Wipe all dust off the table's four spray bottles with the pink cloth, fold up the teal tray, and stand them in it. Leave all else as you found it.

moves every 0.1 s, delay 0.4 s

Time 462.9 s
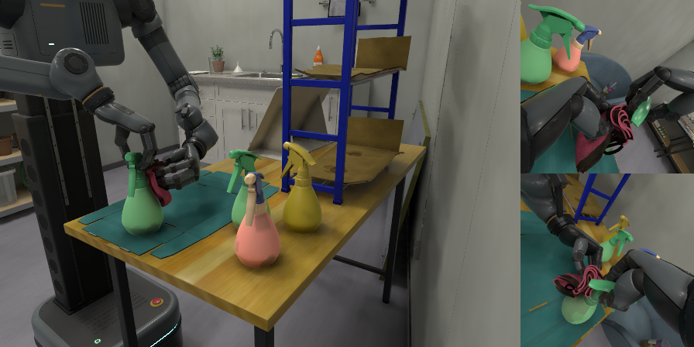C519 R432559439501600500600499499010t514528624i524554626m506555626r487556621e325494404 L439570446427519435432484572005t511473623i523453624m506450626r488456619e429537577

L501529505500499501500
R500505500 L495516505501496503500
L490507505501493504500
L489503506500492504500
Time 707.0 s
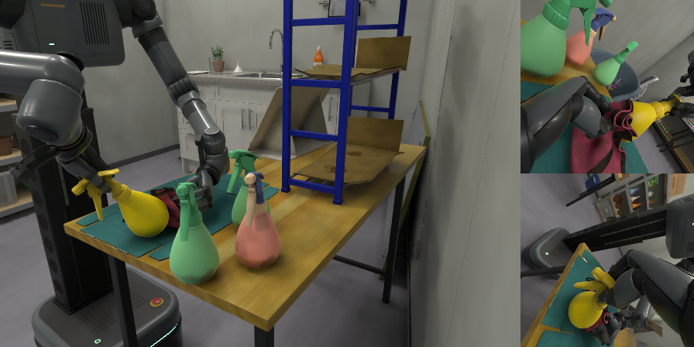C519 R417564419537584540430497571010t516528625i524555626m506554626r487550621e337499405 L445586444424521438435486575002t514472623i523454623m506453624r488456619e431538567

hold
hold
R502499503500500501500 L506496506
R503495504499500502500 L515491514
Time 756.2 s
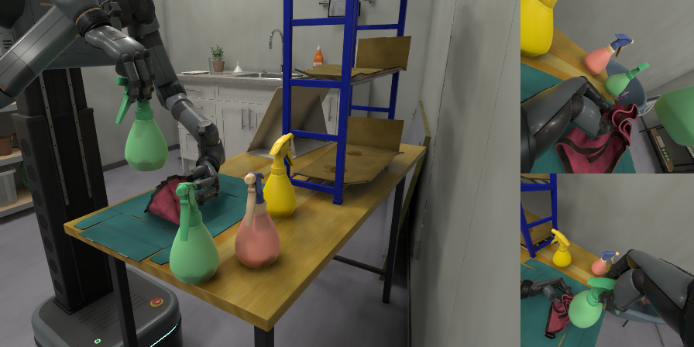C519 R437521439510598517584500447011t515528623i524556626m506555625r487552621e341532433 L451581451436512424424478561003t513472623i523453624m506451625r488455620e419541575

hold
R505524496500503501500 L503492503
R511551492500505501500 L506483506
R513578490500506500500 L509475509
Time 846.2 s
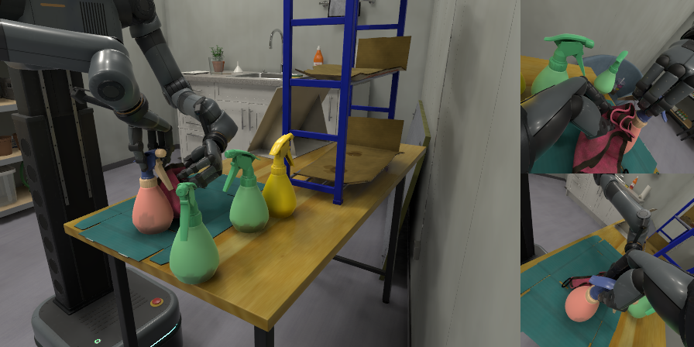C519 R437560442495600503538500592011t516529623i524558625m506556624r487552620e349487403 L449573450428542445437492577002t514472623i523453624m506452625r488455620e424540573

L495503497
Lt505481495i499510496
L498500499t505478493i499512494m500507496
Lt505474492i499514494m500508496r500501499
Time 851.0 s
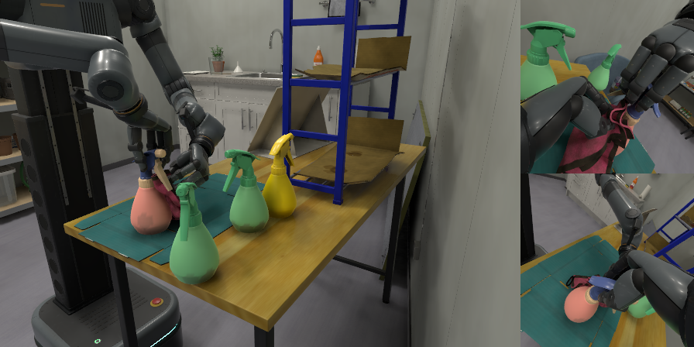C519 R436560442495600503538500592011t516529623i524557625m506556625r487552620e349487403 L443574446429545446437493577001t514471623i523454623m506453625r488457619e427539573

L504500503
L510500507
R500501501 L516500512t506469488i499516491m500510494
R500499501 L522500516t505476492i499512494m500507496r500499500
R501496500 L524501518t504484496i499508496m500505497r500498501
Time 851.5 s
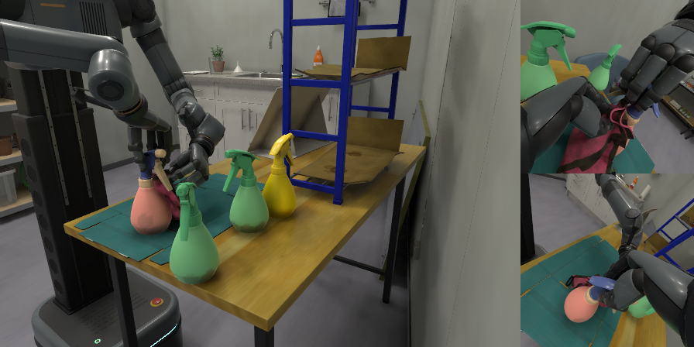C519 R436560442495600503538500592011t516529623i524557625m506556625r487552620e349487403 L443574446429545446437493577001t514471623i523454623m506453625r488457619e427539573

R501490500500503499500 L520501517500499501500
R500482499500512500500 L510501513499498504500
R499476498499522500500 L500502510498497506500
R500472497499533500500 L496502507498497506500
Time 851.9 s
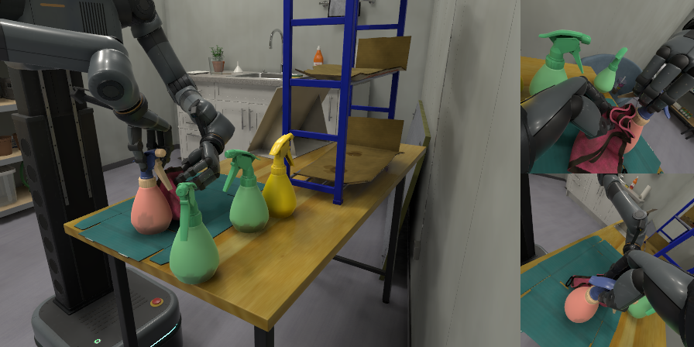C519 R436559442494600503538500592011t516529623i524557625m506556625r487552620e349487403 L451574451429545446437493577002t514471623i523453624m506452625r488456619e429537575

R500470497499541500500 L496502507498497506500
R500470498500543500500 L497502507497496506500
R500470500501542500500e474501501 L497503507497496506500
R500470500501544500500e479515503 L496503507498497506500
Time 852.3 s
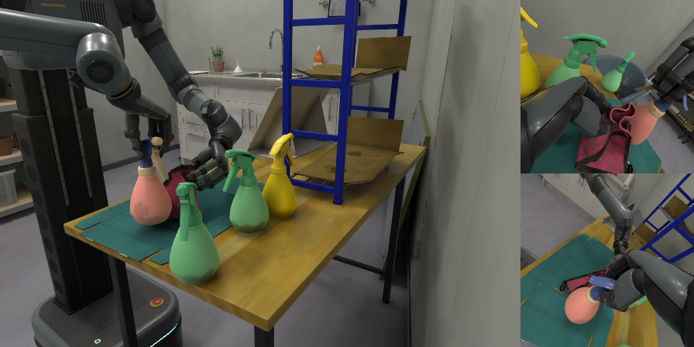C519 R437550441496600503565500576011t516529623i524557625m506556625r487553620e341481401 L454575457428539442434490575002t514471623i523453624m506452625r488455620e428537579

R500469498500547500500 L496502507498497507500
R501468498499547500500 L496502507497496507500
R501468498499546501500 L497503508497496507500
R501474499500539501500t506538484i498477490m500488494 L497503508498496507500
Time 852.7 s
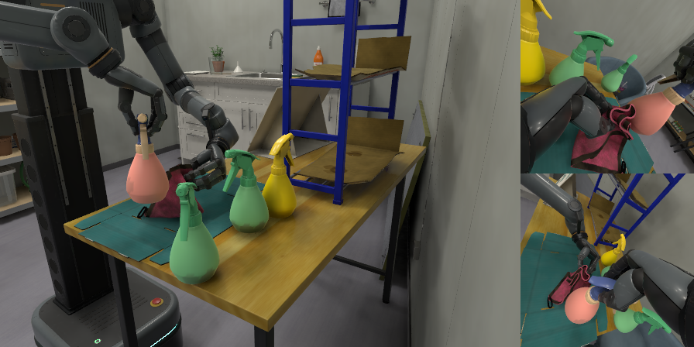C519 R437538440498600505595500531011t516529623i524557625m506556625r487553620e332477400 L453576459428531438432488572002t514471623i523453624m506452625r488455620e425538581

R501481500500529500500 L497503507498497506500
R501490500499516501500 L497502504498498504500
R500497499
R499500499500501501500
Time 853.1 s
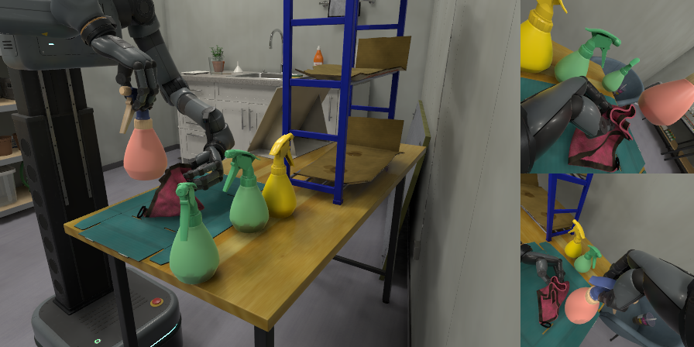C519 R437524440502600506591500459011t516529623i524558625m506556625r487553620e333482401 L451577463429520432429483568002t514471623i524453624m506452625r488455620e420539584

R499500499500500500500
R500500500
hold
hold
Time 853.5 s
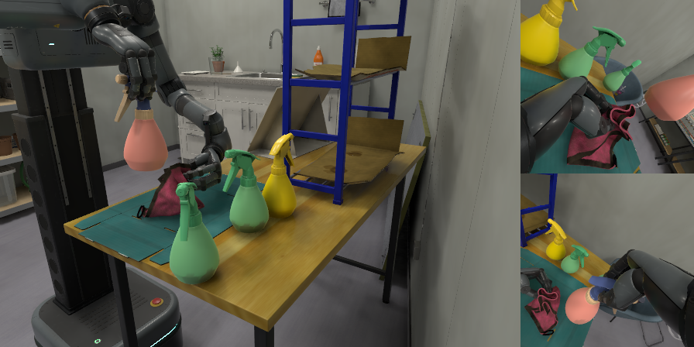C519 R437521440503600505584500446011t516530624i524558626m506556625r487552620e337482401 L450577464430516431429481568002t514471623i524453624m506451625r488455620e418539584

L499499500
hold
L499500500
hold
hold
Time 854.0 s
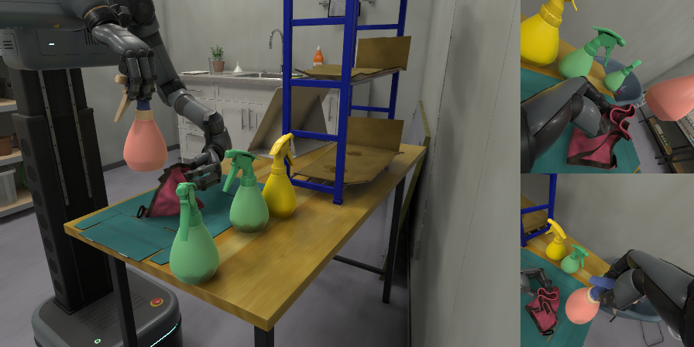C519 R437521439503600505584500446011t516530624i524558626m506556625r487552620e337482401 L450577464430516431429481568002t514471623i524453624m506451625r488455620e418539584

hold
R500501500500491500500 L501501499500501499500
R500501500500480500500 L502501497500502499500
R499503500501469500500 L502501496500502499500
R499505500501461500500e479485499 L502502497500502499500
R499507500501457499500e484482499 L502501497499502499500
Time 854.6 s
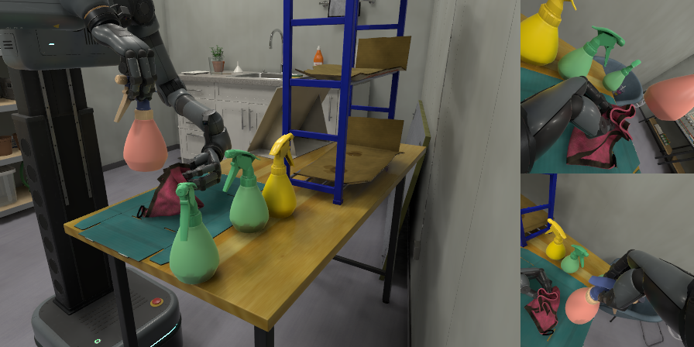C519 R437521440503600505585500448011t516530624i524558626m506556625r487552620e337482401 L450577464430516431429481568002t514471623i524453624m506451625r488455620e418539584

R500508500501456499500e494487499 L503501497499502499500
R500509500501456499500 L503502497500502499500
R500510501501457499500 L503502496500502499500
R500511502501456499500 L502502496500502499500
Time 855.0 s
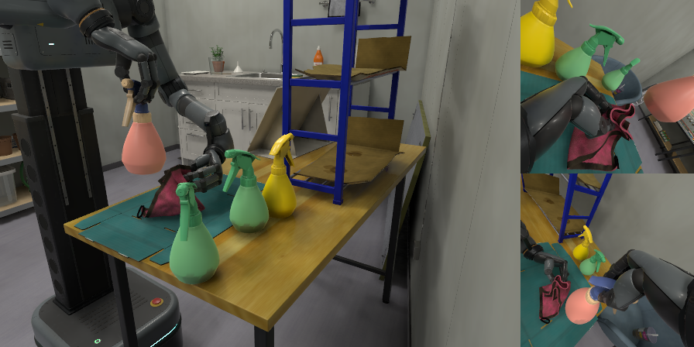C519 R436524440499600506600501503011t516530624i524558626m506556625r487552620e329476400 L451578462428517433431483570002t514471623i524453624m506452625r488455620e420539581

R499512502501456500500 L502501497500502499500
R499513502501456500500 L502501497500502499500
R499514503500455500500 L503501497499502499500
R499515504500455500500 L503502497499502498500
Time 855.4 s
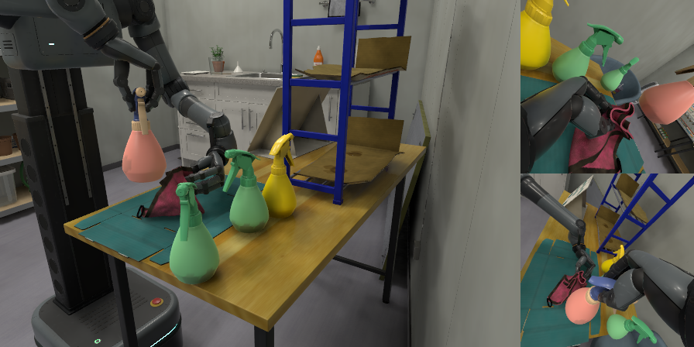C519 R436528440497600504578500563011t516530624i524558626m506556625r487552620e334477400 L452579461426518435433485573002t514471623i524453624m506452625r488455620e422540579

R498515503500456500500 L502502497
R498516503500456500500e539508512 L502501497500502499500
R497517503500456500500e538504513 L502501497500502499500
R497517503500456500500 L503501497500502499500
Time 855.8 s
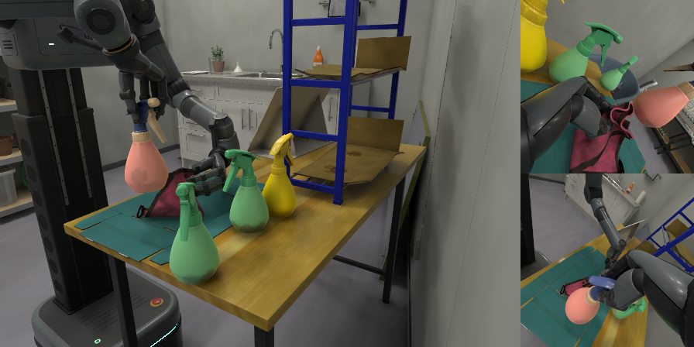C519 R436534441495600502531500595011t516530624i524558626m506556625r487552620e344482401 L453579459424519437435486574002t514471623i524453624m506452625r488455620e423540577

R496518503499456500500 L503502497500502499500
R496518503499456500500e529500515 L502501496499502499500
R496519503499456500500e529486513 L502501496499502499500
R496519502499456500500e529474512 L502501497500502498500
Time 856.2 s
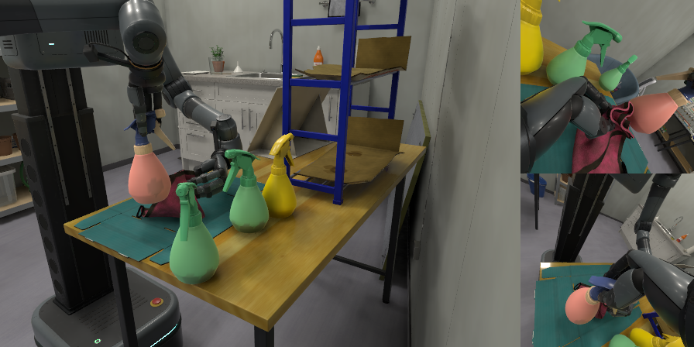C519 R435542442496600499459499591011t516530624i524558626m506556625r487552620e364487408 L454580458423520440437488576002t514471623i524453624m506452625r488455620e425539574

R496519501500458499500e525472511 L502501497500502498500
R497515500500466499500t505538483i498476488r500497499e517484509 L502502497500502499500
R497511500500475500500e511495507 L502501497499502499500
R498510500500486500500 L502501497500502499500
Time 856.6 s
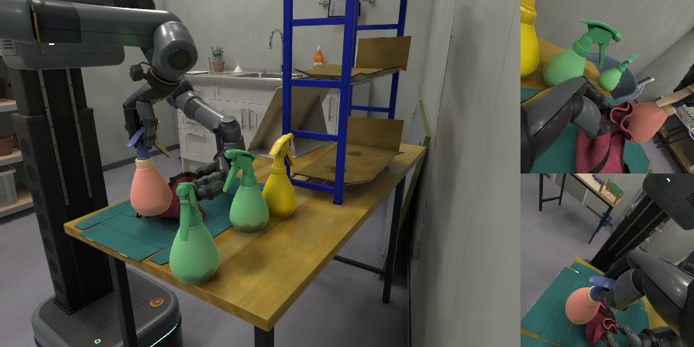C519 R433550443497600496412499547011t516530624i524558626m506556625r487552620e377482414 L455581456422521442439489578002t514471623i524453624m506452625r488455620e427539571

R499510501 L502501496500502499500
R500508500 L503501496500502498500
R500507500 L501501496
R500506501 L495503494500501499500
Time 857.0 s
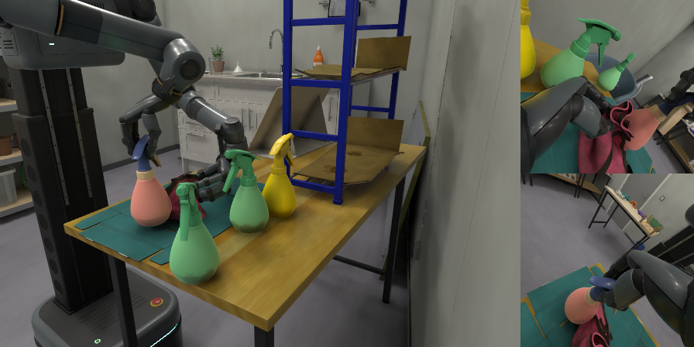C519 R432556443499600496400499510011t516529624i524557625m506556625r487553621e382478417 L456581455420522444441491580002t514471623i523453624m506452625r488455620e429539568

R499505501 L488504491
R499504500 L484504490
R499505499 L483505490
L484505489
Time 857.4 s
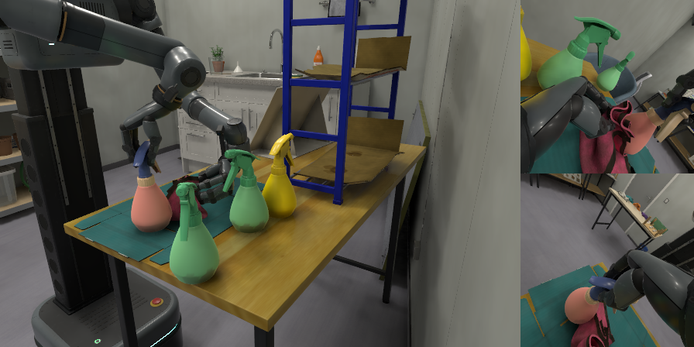C519 R432559443499600496400499510011t516529624i524557625m506556625r487553621e382480417 L456582453419524446443492582002t514471623i523453624m506452625r488455620e430538565

L486505490
L489504492
L490503493t504482495i499510496m500506497
Rt507538483i498477489r500495498
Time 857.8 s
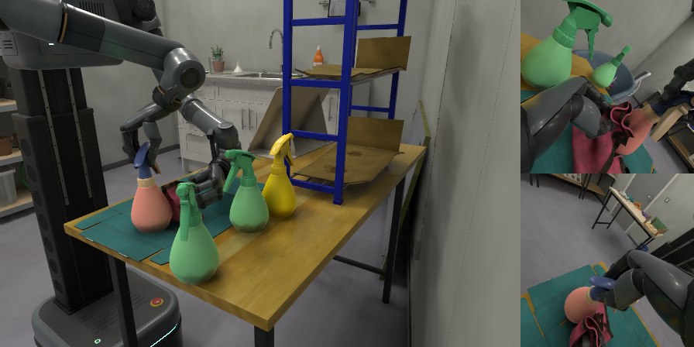C519 R432559443500600496400500510011t516529624i524557625m506556625r487553621e382480417 L450584449419524446443492582002t514471623i523453624m506452625r488455620e428539564

L496501497t505478493i499512494m500507496
Lt505474491i499514493m500508496r500501499
R502503500 Lt506471489i499516492m500509495
Lt506468487i499518491m500510495r500501499
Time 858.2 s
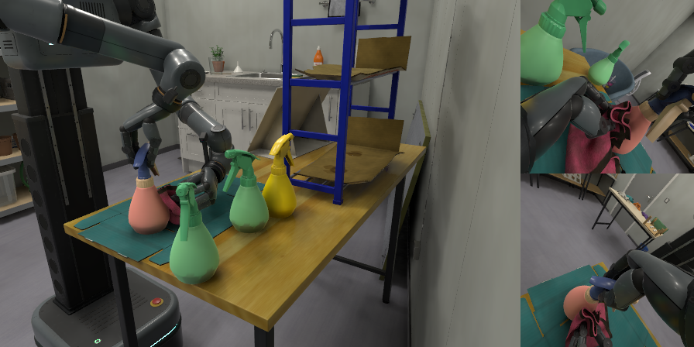C519 R432560443499600495400499510011t515530624i524557625m506556625r487554621e382481417 L446585447420524446443492582002t514471623i523453624m506452624r488455620e426540562

hold
Lt506467486i498519490r500501500
L500505493498504499500t507465485m500511494
L503509488496508498500
L502508493498504499500
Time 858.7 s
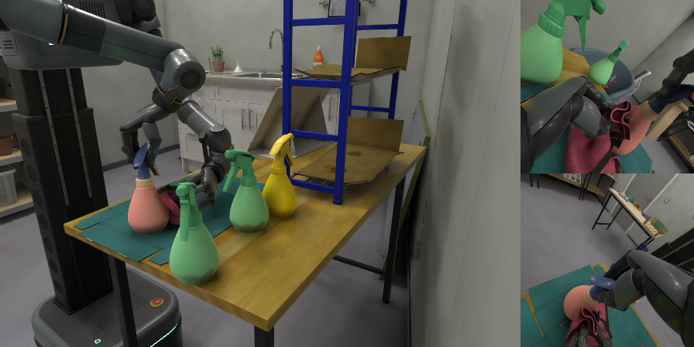C519 R432560443499600495400499510011t516530624i524557625m506556625r487553621e382481417 L446585447420524446443492582001t514471623i523453624m506452624r488456619e426540562

L498504504502496502500
L494503512504492504500
R500504501500500499500 L492502514503491504500
L493498507
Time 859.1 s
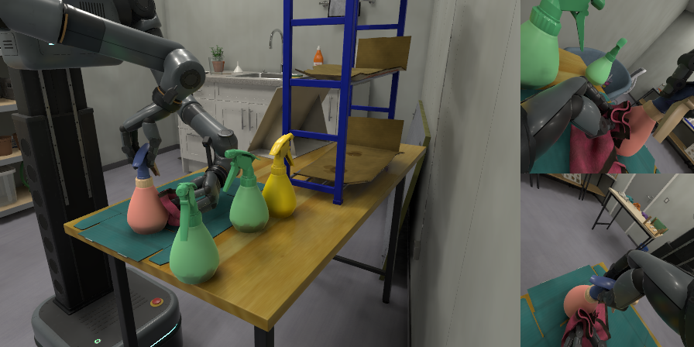C519 R432560443499600495400499510011t517530624i524558625m506556625r487553621e382481417 L447587444417524450448496585001t514471623i523453624m506453624r488457619e428539556

L497492498500500501500
L503495487498507498500
L507501479495512495500
L505505490497505498500
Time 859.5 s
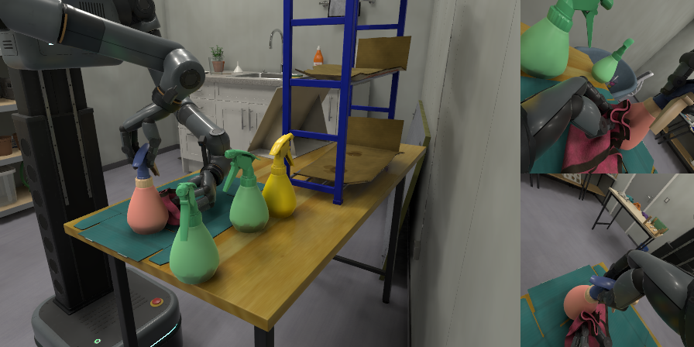C519 R432560443499600494400500510011t516530624i524558625m506556625r487553621e382481417 L445587449421523442439490579001t514471623i523453624m506452625r488457619e423541564

L498507508502494503500
L492503516505490504500
L490494511503492503500
L495493499500499501500
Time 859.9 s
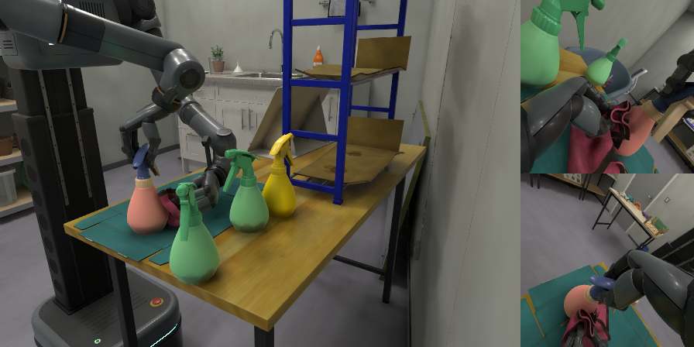C519 R432560443499600494400500510011t517530624i524558625m506556625r487553621e382481417 L447586444417524450447496585001t514471623i523453624m506452625r488457619e428539557

L502498489498505498500
L506500484496509497500
L506500485496509497500
L502504494499504499500
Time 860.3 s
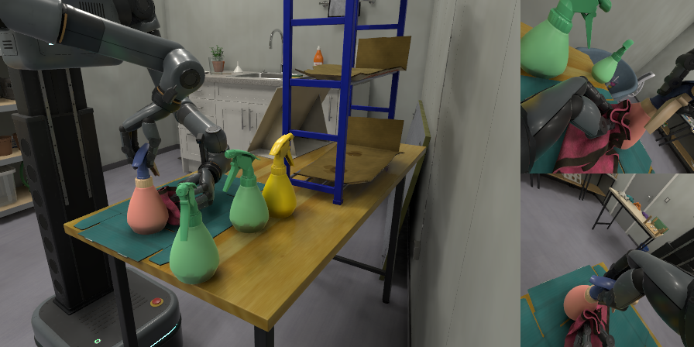C519 R432560443499600494400500510011t517530624i524558625m506556625r487553621e382481417 L445586449421523443439490579001t514471623i523453624m506452625r488457619e423541565

L499508505502497501500
L494506513503491504500
L490498515504489506500
L492495506502494503500
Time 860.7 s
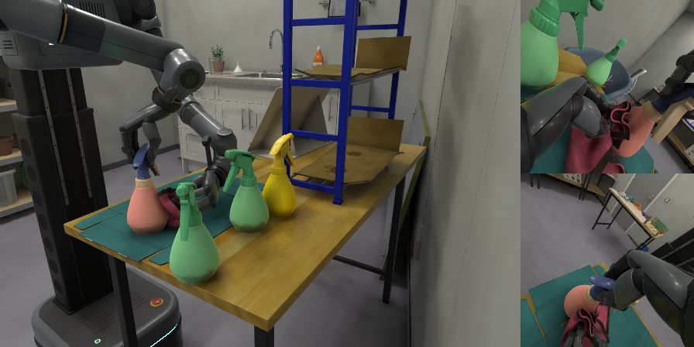C519 R432560443499600495400500510011t516530624i524558625m506556625r487553621e382480417 L447586444417524450447495585001t514471623i523453624m506452625r488457619e428539556

L499496494498503499500
L504497486497508497500
L506497484497509496500
L504502489498506497500
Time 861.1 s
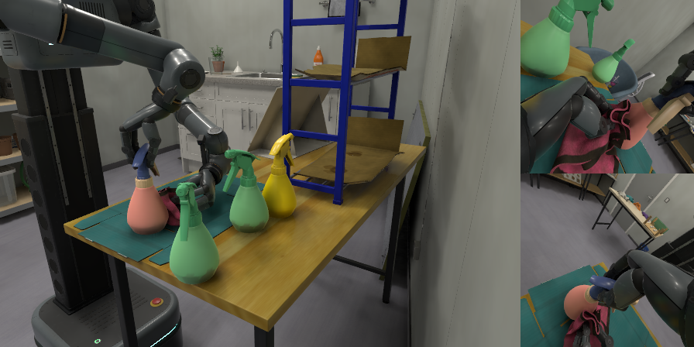C519 R432560443499600495400500510011t516530624i524558625m506556625r487553621e382481417 L445587449422522442439488578001t514471623i523453624m506452625r488457619e423541564

Rt505538483r500495498 L502508496
L498508504501497501500
L494503509502493504500
L492500512503492505500
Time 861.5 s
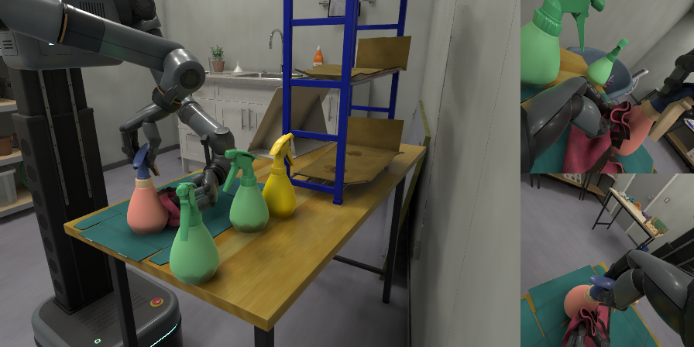C519 R432560443499600495400500510011t517530624i524558625m506556625r487553621e382480417 L447586445418524449446495584001t514471623i523453624m506452625r488457619e427540559

L491499511503492504500
L496496500500498501500
L503493488497507497500
L506498482496511495500
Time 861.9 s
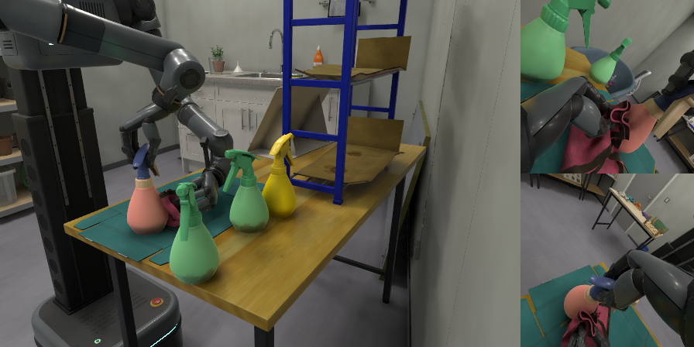C519 R432560443499600495400500510011t516530624i524558625m506556625r487553621e382481417 L446588448420523444441490580001t514471623i523453624m506452625r488457619e424541563

L506506484497509496500
L502507495499502500500
L496503506502495503500
L493502513503492504500
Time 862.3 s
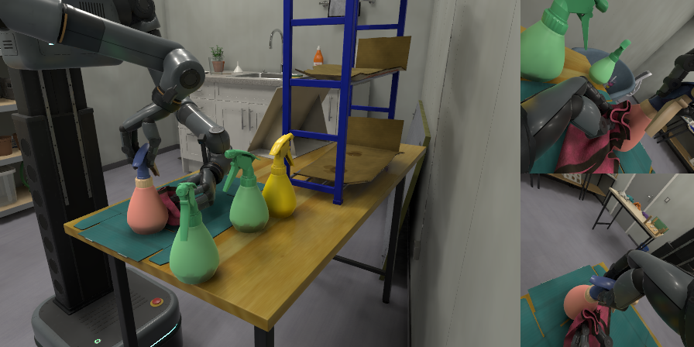C519 R432560443499600494400500510011t516530624i524558625m506556625r487552621e382481417 L446586446418524447445494583001t514471623i523453624m506452625r488457619e426540559

L491502514503491504500
Rr500494497 L494501509502493503500
L497501502501497502500
L499501499
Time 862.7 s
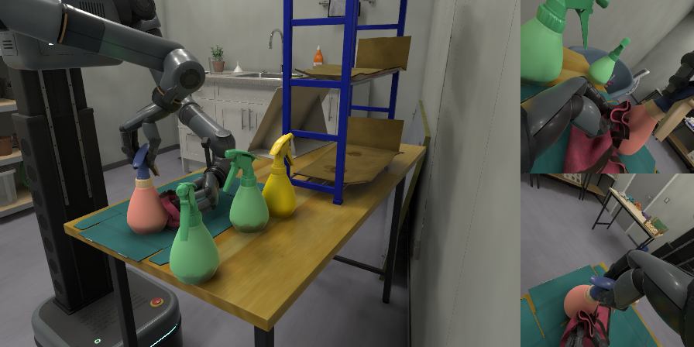C519 R432560443499600495400500510011t516530624i524558625m506556625r487552621e382480417 L447588446419523446443493582001t514471623i523453624m506452625r488457619e427540558

hold
hold
L504500503
L509500507
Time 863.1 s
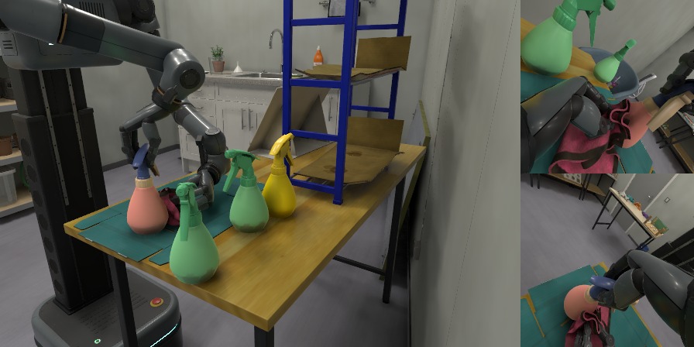C519 R432560443499600495400500510011t516530624i524558625m506556625r487552621e382481417 L445588449423522441437488577001t514470623i523453624m506452625r488457619e422541565

R501502500 L516501511t506468487i499518491m500510494
R502501501 L522501515t505475491i499514493m500508495r500499500
R502497501 L524500518t505483495i499510496m500506497r500498501
R501492501501501500500 L522500518t504484496i499509496
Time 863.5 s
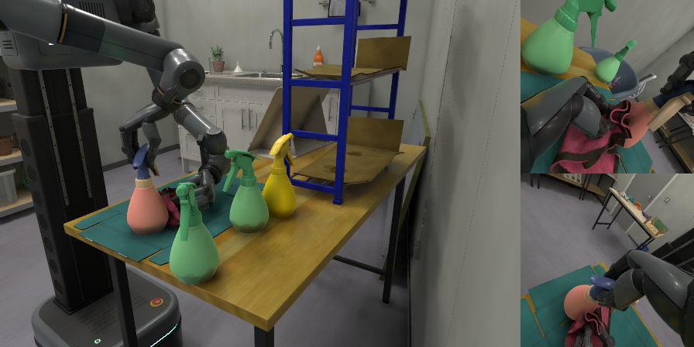C519 R432560443499600495400500510011t516529624i524558625m506556625r487552621e382481417 L446588451422522441438488577001t514470623i523453624m506452625r488457619e422541566

R501483500500508500500 L513497513500499501500
R501477500500518500500 L501493507500498502500
R501472500500528500500e489488490 L495492504501497502500
R502470500500536500500e486487488 L494492504501497502500
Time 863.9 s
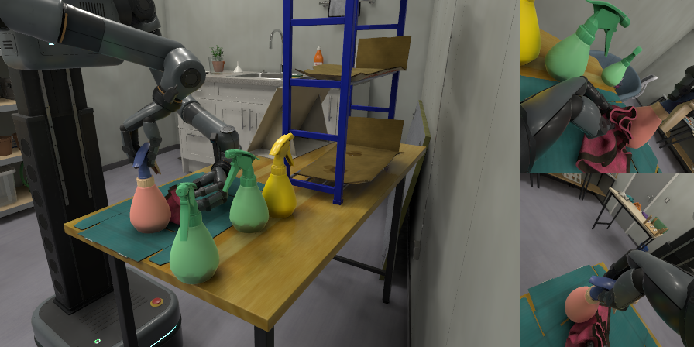C519 R432559443499600495400500510011t516529624i524558625m506556625r487552621e382480417 L455588457423522441438488577002t514471623i523453624m506452625r488456620e425540567

R503468500500540501500e481486486 L495491504500497502500
R503468500500541501500e478485485 L495492505500497502500
R503467499500541500500e474484484 L495492505500497502500
R502467499500541500500e471483484 L494492505500497502500
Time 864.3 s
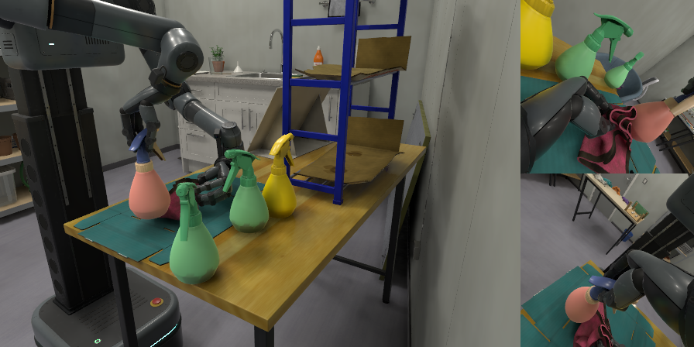C519 R433547443498600495412500547011t516529624i524558625m506556625r487552621e378475413 L455585460424520438435486575002t514471623i523453624m506452625r488455620e423540573

R501467499501541501500e468482486 L494491504500497502500
R501470499501539501500e468482488 L494491504500497502500
R502475499500532500500 L495492505500497502500
R501482500500523500500 L496493505500497501500
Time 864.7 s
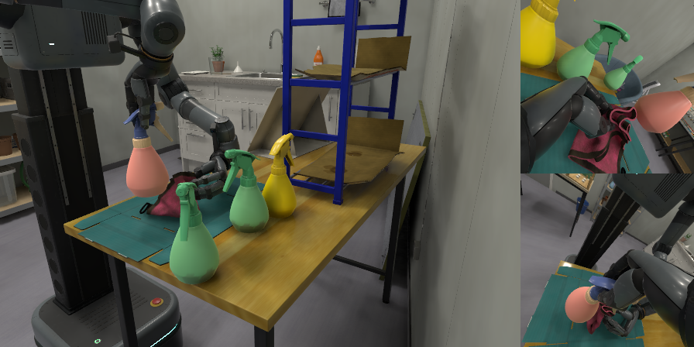C519 R434535443496600497448500585011t516529624i524558625m506556625r487552621e370470408 L454582462426518435433484572002t514471623i523453624m506452625r488455620e421540577

R500490501500513500500 L498495503500498501500
hold
hold
R501501499501499500500
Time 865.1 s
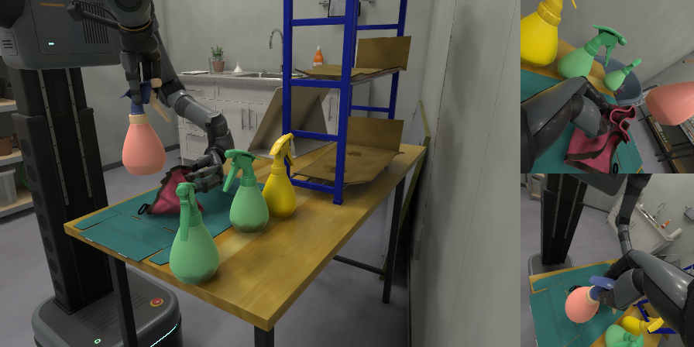C519 R434522443494600500501500600011t516529624i524558625m506556625r487552621e355462402 L451578464429517431429482568002t514471623i523453624m506451625r488455620e417540583

hold
hold
R489492490506500494500 L499500500
R479486479513501488500
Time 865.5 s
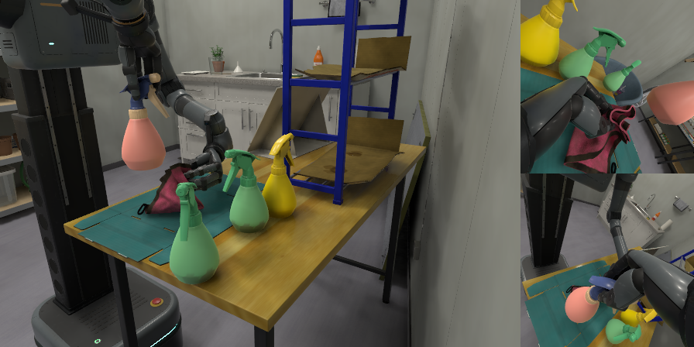C519 R435521443495600500505500600011t516529624i524558625m506556625r487552621e354461402 L451577464430516431429481568002t514471623i523453624m506451625r488455620e417540583

R470484468518501483500e445502494
R467486464521500480500e446504498
R469490467520500481500e453504502
R475494472518500484500
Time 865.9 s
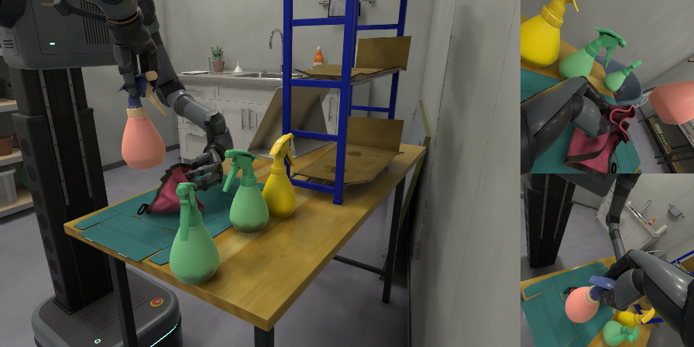C519 R431518440503599510504490599011t516529624i524558625m506556625r487552621e345462400 L451577464429516431429481568002t514471623i523453624m506451625r488455620e416540583

R483497481513500489500
R490500488508500493500
R495501494504500497500
hold
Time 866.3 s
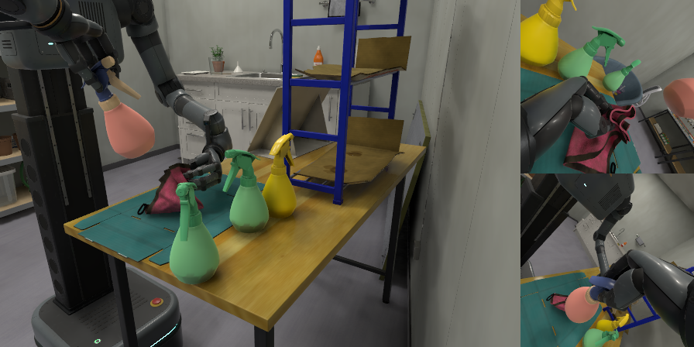C519 R420514428527590535499464593011t516529624i524558625m506556625r487552621e328463400 L451577464429516431429481568002t514471623i523453624m506451625r488455620e417540583

hold
hold
hold
R503501506498502504500 L500498500496500493500
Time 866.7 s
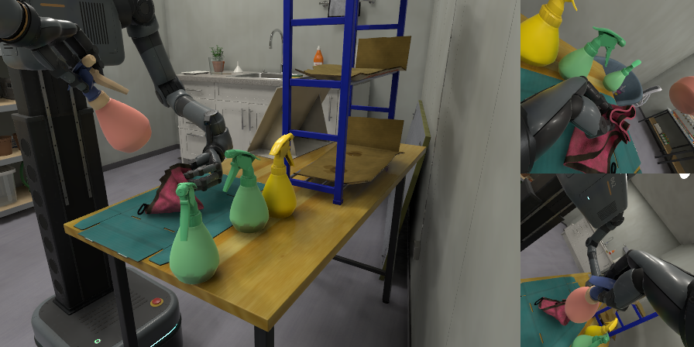C519 R416513423535583544495455589011t516529624i524558625m506556625r487552621e322465401 L451577464429516431429481568002t514471623i523453624m506451625r488455620e417540583

R507504512496505509500 L499496499490501486500
R512513520493509514500 L497494499484502479500t505482495
R516525525490511517500 L497493499480502473500t505478493i499512494m500508496
R518537528488513518500 L497493499478502470500t505475491i499515493m500509495r500501499
